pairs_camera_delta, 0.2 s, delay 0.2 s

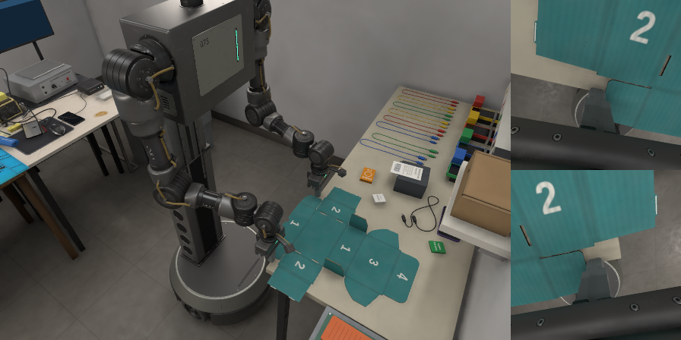R 54 298 1131, 7 76 65, -56 57 -61, 0. L 252 95 1344, 7 76 65, -55 57 -61, 0. Base. Camera 997, -2 -74 -68

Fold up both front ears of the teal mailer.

R: position x=+4 y=-8 z=+0 rotation rx=+0.0 ry=-0.1 rz=+0.0 grip=+1 | L: position x=-3 y=+1 z=-8 rotation rx=+0.0 ry=+0.0 rz=+0.1 grip=+1
